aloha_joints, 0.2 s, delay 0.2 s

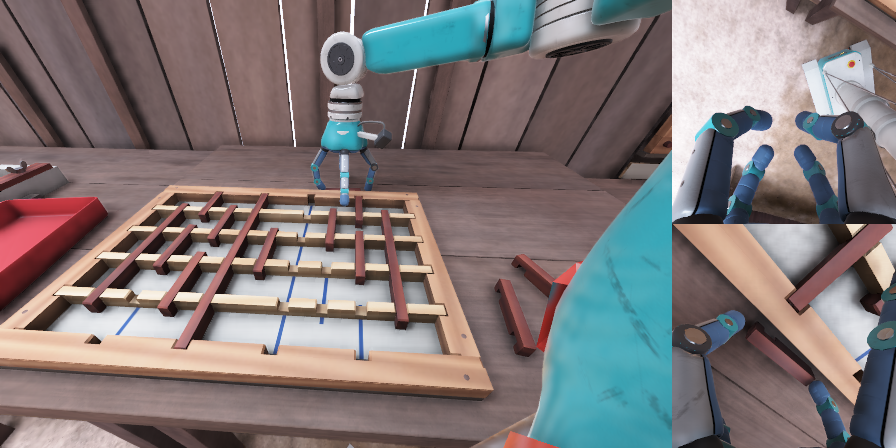R joints 46 62 -55 88 81 -80 -15, 457 -376 30, -7 8 -99, 69 73 1, 79, tips 0 -50 124, 95 0 109, 0 42 123, -93 0 112. L joints 81 79 -73 120 -80 85 -7, 389 303 226, -1 0 -100, 41 -91 0, 31, tips 0 22 123, 22 0 123, 0 -22 123, -22 0 123. Torso joints 491. Base. Head -43 38. Camera 140 -59 277, 58 -54 -61, -68 -73 0
[1.408, 1.376, -1.269, 2.098, -1.402, 1.488, -0.130, 0.25, 0.000, 0.022, 0.123, 0.022, 0.000, 0.123, 0.000, -0.022, 0.123, -0.022, 0.000, 0.123, 0.801, 1.082, -0.966, 1.532, 1.405, -1.402, -0.267, 0.63, 0.000, -0.050, 0.124, 0.095, 0.000, 0.109, 0.000, 0.042, 0.123, -0.093, 0.000, 0.112, 0.491, 0.000, 0.000, 0.000, -0.752, 0.658]

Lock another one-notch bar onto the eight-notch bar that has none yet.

[1.407, 1.376, -1.269, 2.098, -1.402, 1.487, -0.130, 0.25, 0.000, 0.023, 0.123, 0.023, 0.000, 0.123, 0.000, -0.022, 0.123, -0.022, 0.000, 0.123, 0.795, 1.070, -0.970, 1.515, 1.396, -1.391, -0.274, 0.70, 0.000, -0.051, 0.123, 0.097, 0.000, 0.108, 0.000, 0.051, 0.123, -0.096, 0.000, 0.108, 0.491, 0.000, 0.000, 0.000, -0.752, 0.658]
